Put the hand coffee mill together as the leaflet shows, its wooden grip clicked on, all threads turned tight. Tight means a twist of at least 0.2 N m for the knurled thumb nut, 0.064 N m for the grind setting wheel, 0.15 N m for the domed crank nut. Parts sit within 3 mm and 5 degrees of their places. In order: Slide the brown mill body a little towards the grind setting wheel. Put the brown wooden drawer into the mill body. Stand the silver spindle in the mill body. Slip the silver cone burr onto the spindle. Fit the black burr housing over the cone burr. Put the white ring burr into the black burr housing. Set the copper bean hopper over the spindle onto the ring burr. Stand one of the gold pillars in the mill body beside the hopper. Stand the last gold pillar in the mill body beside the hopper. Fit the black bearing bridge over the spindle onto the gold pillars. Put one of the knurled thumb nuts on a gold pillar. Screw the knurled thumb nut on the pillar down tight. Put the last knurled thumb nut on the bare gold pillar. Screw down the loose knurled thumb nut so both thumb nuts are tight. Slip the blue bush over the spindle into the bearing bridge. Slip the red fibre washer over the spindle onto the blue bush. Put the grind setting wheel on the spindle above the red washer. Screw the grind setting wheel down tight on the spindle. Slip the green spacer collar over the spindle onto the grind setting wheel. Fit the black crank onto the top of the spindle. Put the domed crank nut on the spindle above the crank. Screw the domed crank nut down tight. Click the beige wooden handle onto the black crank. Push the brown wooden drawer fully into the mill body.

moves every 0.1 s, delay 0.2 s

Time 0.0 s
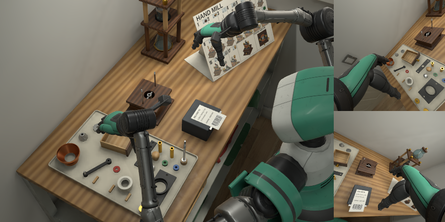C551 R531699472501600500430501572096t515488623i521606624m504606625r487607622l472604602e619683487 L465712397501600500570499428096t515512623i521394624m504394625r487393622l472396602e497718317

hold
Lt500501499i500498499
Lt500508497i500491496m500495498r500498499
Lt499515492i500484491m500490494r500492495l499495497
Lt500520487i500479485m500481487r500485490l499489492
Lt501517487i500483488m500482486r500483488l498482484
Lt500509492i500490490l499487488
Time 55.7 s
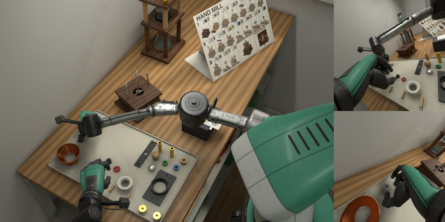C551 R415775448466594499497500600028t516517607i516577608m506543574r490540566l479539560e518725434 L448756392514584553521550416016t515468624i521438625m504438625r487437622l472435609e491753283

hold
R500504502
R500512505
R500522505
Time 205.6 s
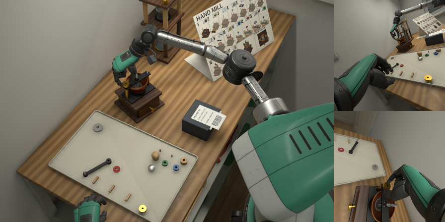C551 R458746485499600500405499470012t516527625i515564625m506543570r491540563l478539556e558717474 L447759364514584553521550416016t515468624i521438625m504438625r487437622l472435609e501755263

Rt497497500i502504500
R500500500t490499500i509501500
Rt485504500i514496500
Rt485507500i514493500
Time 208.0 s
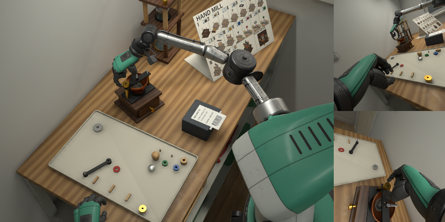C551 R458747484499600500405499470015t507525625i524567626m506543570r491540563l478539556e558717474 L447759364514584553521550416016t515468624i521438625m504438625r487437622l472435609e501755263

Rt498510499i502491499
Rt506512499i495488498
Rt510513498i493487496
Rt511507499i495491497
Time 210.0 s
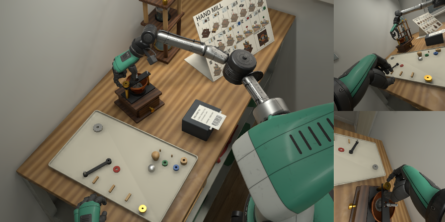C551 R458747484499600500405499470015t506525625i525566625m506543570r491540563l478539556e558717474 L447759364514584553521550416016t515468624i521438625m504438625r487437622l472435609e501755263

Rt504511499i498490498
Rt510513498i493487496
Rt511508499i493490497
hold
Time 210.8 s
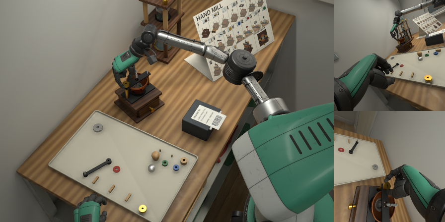C551 R458747484499600500405499470006t506531625i525560626m506543570r491540563l478539556e558717474 L447759364514584553521550416016t515468624i521438625m504438625r487437622l472435609e501755263

Rt511511497i494490496
Rt511512496i495489496
hold
Rt504500500i497501500
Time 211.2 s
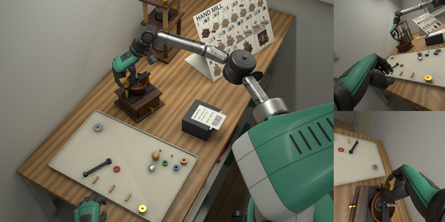C551 R458747484499600500405499470010t513529625i518563626m506543570r491540563l478539556e558717474 L447759364514584553521550416016t515468624i521438625m504438625r487437622l472435609e501755263

Rt502497500i499503500
Rt502495500i499505500
Rt499496499i501504499
Rt492499500i508501500
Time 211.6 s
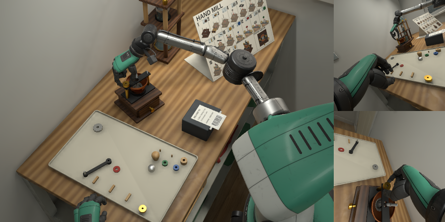C551 R458747484499600500405499470014t517525625i515566626m506543570r491540563l478539556e558717474 L447759364514584553521550416016t515468624i521438625m504438625r487437622l472435609e501755263

Rt485504500i513497500
Rt484507500i515493500
Rt490509499i509492499
Rt500510500i501490499
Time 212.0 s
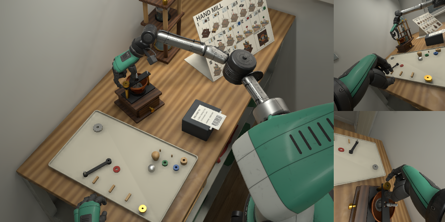C551 R458747484499600500405499470010t501528625i530563625m506543570r491540563l478539556e558717474 L447759364514584553521550416016t515468624i521438625m504438625r487437622l472435609e501755263

Rt508512499i494488497
Rt510512499i492488497
Rt511507499i494491497
Ri495492497
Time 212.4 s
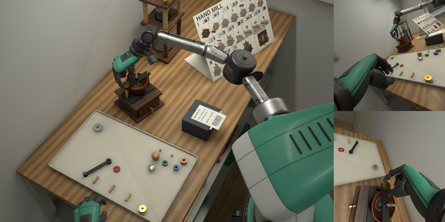C551 R458747484499600500405499470001t502535625i528558625m506543570r491540563l478539556e558717474 L447759364514584553521550416016t515468624i521438625m504438625r487437622l472435609e501755263

R500500500t511507498i494492496
Rt511508498i493491496
Rt512509497i493491496
Rt512510497i494490496
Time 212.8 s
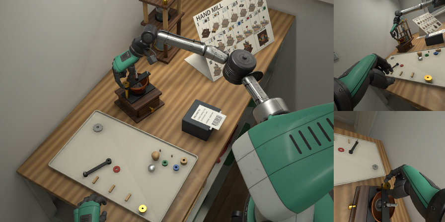C551 R458747484499600500405499470006t506530625i524561626m506543570r491540563l478539556e558717474 L447759364514584553521550416016t515468624i521438625m504438625r487437622l472435609e501755263

Rt512512496i495489496
Ri496489496
Rt508514496
Rt503499500i498502500
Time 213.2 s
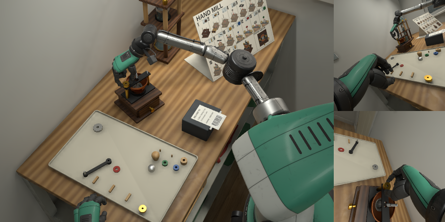C551 R458747485499600500405499470010t515528625i516563625m506543570r491540563l478539556e558717474 L447759364514584553521550416016t515468624i521438625m504438625r487437622l472435609e501755263

Rt501495499i499505500
hold
Rt494497500i505503500
Rt488501500i512499500
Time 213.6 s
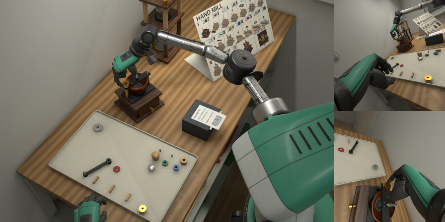C551 R458747484499600500405499470015t517525624i515567625m506543570r491540563l478539556e558717474 L447759364514584553521550416016t515468624i521438625m504438625r487437622l472435609e501755263

Rt484506500i515494500
Rt488509500i512492500
Rt496509500i504491499
Rt504511500i496489498
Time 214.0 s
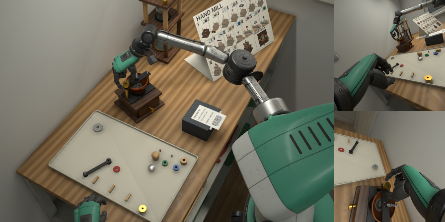C551 R458747484499600500405499470010t501528624i530563626m506543570r491540563l478539556e558717474 L447759364514584553521550416016t515468624i521438625m504438625r487437622l472435609e501755263

Rt509512499i492488497
Rt511508499i494491497
Ri495492497
Rt511507498i495492496
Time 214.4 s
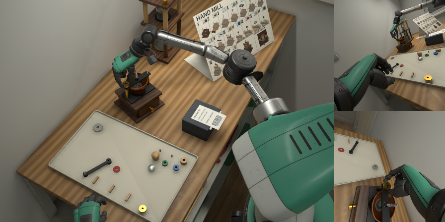C551 R458747484499600500405499470002t503533625i528558626m506543570r491540563l478539556e558717474 L447759364514584553521550416016t515468624i521438625m504438625r487437622l472435609e501755263

Rt511508498i494492496
Rt511509497i493491496
Rt512510497i493491496
Rt512511496i494490496
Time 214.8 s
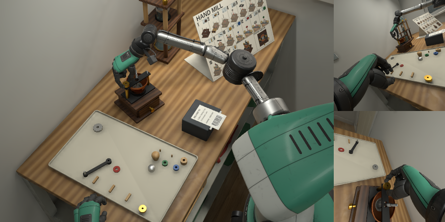C551 R458747484499600500405499470007t508530625i523561626m506543570r491540563l478539556e558717474 L447759364514584553521550416016t515468624i521438625m504438625r487437622l472435609e501755263

Ri496489496
Rt509513496
Rt504499500i498501500
Rt502497500i498504500
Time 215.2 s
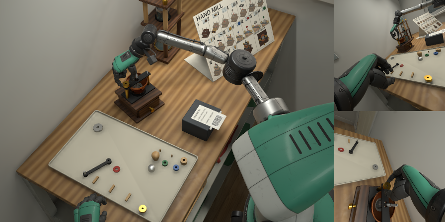C551 R458747485499600500405499470010t516528624i516563625m506543570r491540563l478539556e558717474 L447759364514584553521550416016t515468624i521438625m504438625r487437622l472435609e501755263

Rt501496500i498505500
Rt497497500i502503500
Rt490499500i509501500
Rt484504500i514496500
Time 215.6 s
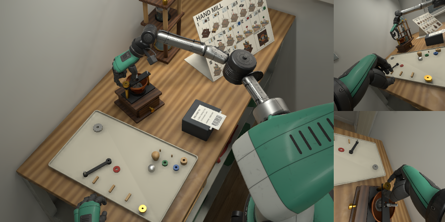C551 R458747484499600500405499470016t517524624i515568625m506543570r491540563l478539556e558717474 L447759364514584553521550416016t515468624i521438625m504438625r487437622l472435609e501755263

Rt485507500i514493500
Rt492509500i507492500
Rt502511499i499490498
Rt509513499i494488497
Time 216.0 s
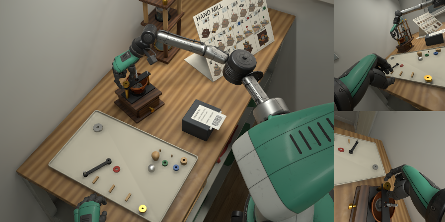C551 R458747484499600500405499470006t499531625i531560626m506543570r491540563l478539556e558717474 L447759364514584553521550416016t515468624i521438625m504438625r487437622l472435609e501755263

Rt510512498i494488496
Rt511507499i495491497
Ri494492497
Rt512506498i493492496
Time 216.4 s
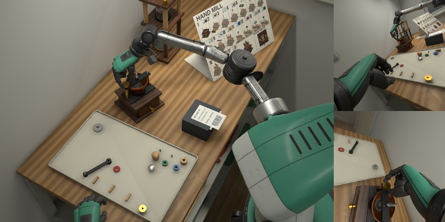C551 R458747484499600500405499470001t503534624i529558625m506543570r491540563l478539556e558717474 L447759364514584553521550416016t515468624i521438625m504438625r487437622l472435609e501755263

Rt512508498i493492496
Rt512509497i493491496
Rt512511497i494490496
Rt511512496i494489496
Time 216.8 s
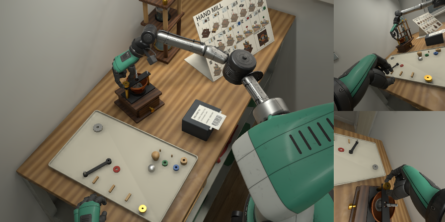C551 R458747484499600500405499470007t508530625i523561625m506543570r491540563l478539556e558717474 L447759364514584553521550416016t515468624i521438625m504438625r487437622l472435609e501755263

Rt510513496
hold
Rt503498499i499503500
Rt501495500i499505500
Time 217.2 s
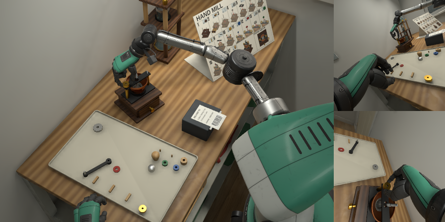C551 R458747485499600500405499470010t516528625i515563625m506543570r491540563l478539556e558717474 L447759364514584553521550416016t515468624i521438625m504438625r487437622l472435609e501755263

Rt499496500i500505500
Rt493498500i506502500
R500500500t487502500i513498500
Rt484506500i515494500
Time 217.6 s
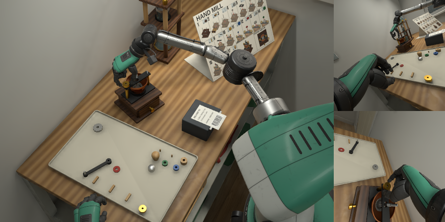C551 R458747484499600500405499470017t513524624i519568625m506543570r491540563l478539556e558717474 L447759364514584553521550416016t515468624i521438625m504438625r487437622l472435609e501755263

Rt489508500i511492500
Rt497510500i502491499
Rt506512499i495488497
Rt510513498i493487496
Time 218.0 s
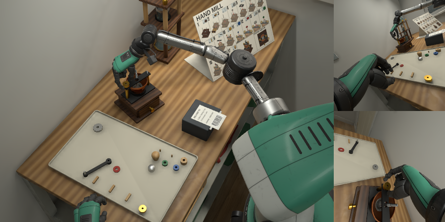C551 R458747484499600500405499470005t500531625i531560625m506543570r491540563l478539556e558717474 L447759364514584553521550416016t515468624i521438625m504438625r487437622l472435609e501755263

Rt511507499i494491497
hold
Rt511507499i494492497
Rt512508498i494492496
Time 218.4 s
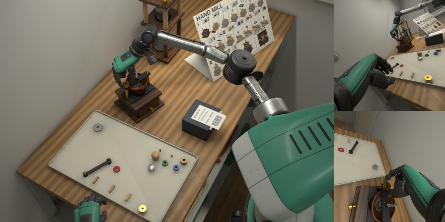C551 R458747484499600500405499470003t503533625i528558625m506543570r491540563l478539556e558717474 L447759364514584553521550416016t515468624i521438625m504438625r487437622l472435609e501755263

Rt512509497i493492496
Rt513510497i493491496
Rt512511496i494490496
Rt511513496i496489496
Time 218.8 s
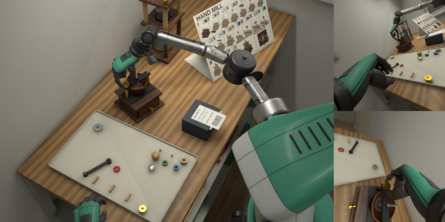C551 R458747484499600500405499470008t509529625i521562625m506543570r491540563l478539556e558717474 L447759364514584553521550416016t515468624i521438625m504438625r487437622l472435609e501755263

hold
Rt504499500i498502500
Rt502496499i499505500
Rt501496500i499505500
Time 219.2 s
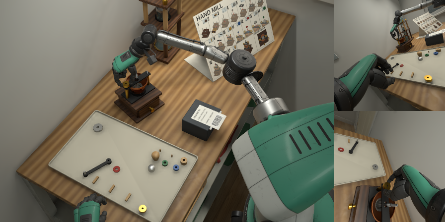C551 R458747485499600500405499470011t516527625i516563625m506543570r491540563l478539556e558717474 L447759364514584553521550416016t515468624i521438625m504438625r487437622l472435609e501755263

Rt495497500i503503500
Rt489501500i510500500
Rt484505500i515495500
Rt486508500i513493500
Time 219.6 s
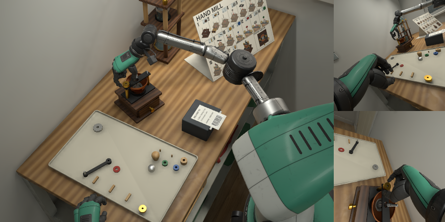C551 R458747484499600500405499470016t509524624i522567625m506543570r491540563l478539556e558717474 L447759364514584553521550416016t515468624i521438625m504438625r487437622l472435609e501755263

Rt494509500i506492500
Rt503511499i497489498
Rt510513499i493487497
Rt511508499
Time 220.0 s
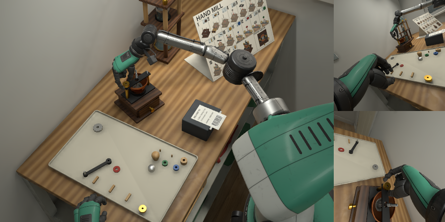C551 R458747484499600500405499470001t501534624i530557625m506543570r491540563l478539556e558717474 L447759364514584553521550416016t515468624i521438625m504438625r487437622l472435609e501755263

Rt511507499i495492497
Rt511507499i494492497
Rt511507498i493492496
Rt512508498i493492496
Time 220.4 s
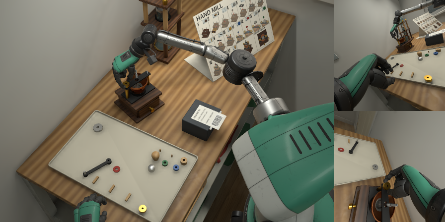C551 R458747484499600500405499470004t504532625i527559626m506543570r491540563l478539556e558717474 L447759364514584553521550416016t515468624i521438625m504438625r487437622l472435609e501755263

Rt512510497i493491496
Rt512511497i494490496
Rt511512496i495489496
hold
